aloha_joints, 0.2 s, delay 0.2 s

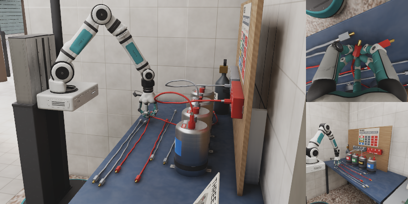R joints -27 30 118 3 29 9, 476 220 42, 3 4 -100, 96 28 4, 20, tips 0 -22 145, 19 -2 144, 8 13 142, -8 14 142, -17 -6 143. Torso joints 605. Base. Camera 868 -1380 635, -21 93 -29, 97 23 0
[-0.473, 0.529, 2.058, 0.044, 0.511, 0.154, 0.12, 0.000, -0.022, 0.145, 0.019, -0.002, 0.144, 0.008, 0.013, 0.142, -0.008, 0.014, 0.142, -0.017, -0.006, 0.143, 0.605, 0.000, 0.000, 0.000]

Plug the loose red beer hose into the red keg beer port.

[-0.472, 0.458, 2.060, 0.039, 0.580, 0.158, 0.02, 0.000, -0.010, 0.139, 0.002, -0.001, 0.136, 0.002, 0.003, 0.137, -0.003, 0.003, 0.137, -0.005, -0.001, 0.137, 0.605, 0.000, 0.000, 0.000]
